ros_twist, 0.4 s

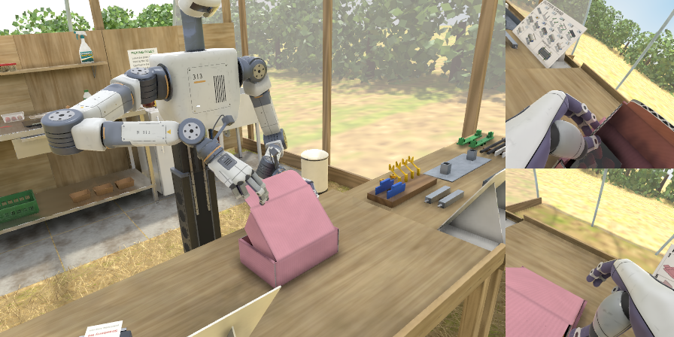R 546 -140 259, -2 38 -93, 99 12 3, 75, tips 15 2 125, 24 92 125, 7 92 125, -10 41 66, -21 39 60. L 503 105 129, 78 -47 -40, -52 -85 -1, 5, tips 15 -37 125, 24 -58 126, 6 -56 126, -10 -41 60, -21 -40 54. Base. Camera 1262 -624 669, -77 53 -36, 59 81 -7

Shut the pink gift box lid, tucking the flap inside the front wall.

right_twist: {linear: {x: -0.035, y: 0.206, z: 0.018}, angular: {x: -0.37, y: -0.21, z: 0.56}}
right_gripper: {position: 0.075}
right_thumb: {thumb_x: 0.000, thumb_y: 0.000, thumb_z: 0.000}
right_index: {index_x: 0.000, index_y: 0.000, index_z: 0.000}
right_middle: {middle_x: 0.000, middle_y: 0.000, middle_z: 0.000}
right_ring: {ring_x: 0.000, ring_y: 0.000, ring_z: 0.000}
right_little: {little_x: 0.000, little_y: 0.000, little_z: 0.000}
left_twist: {linear: {x: 0.000, y: 0.000, z: 0.000}, angular: {x: 0.00, y: 0.00, z: 0.00}}
left_gripper: {position: 0.000}
left_thumb: {thumb_x: 0.000, thumb_y: 0.000, thumb_z: 0.000}
left_index: {index_x: 0.000, index_y: 0.000, index_z: 0.000}
left_middle: {middle_x: 0.000, middle_y: 0.000, middle_z: 0.000}
left_ring: {ring_x: 0.000, ring_y: 0.000, ring_z: 0.000}
left_little: {little_x: 0.000, little_y: 0.000, little_z: 0.000}
cmd_vel: {linear: {x: 0.000, y: 0.000}, angular: {z: 0.000}}
